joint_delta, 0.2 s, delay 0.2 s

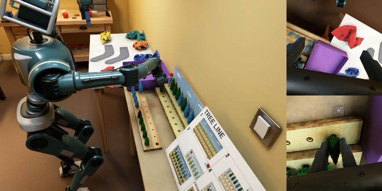R joints 90 14 -106 58 -97 66 -124, 649 -109 40, 31 -4 -95, 13 99 0, 23. L joints 155 31 -99 99 149 -106 72, 269 103 446, 0 0 -100, 0 100 0, 110. Torso joints 331. Base. Camera 86 -974 758, 35 71 -61, 90 -42 3

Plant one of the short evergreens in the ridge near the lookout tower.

R500501499502499499502515 B500500500
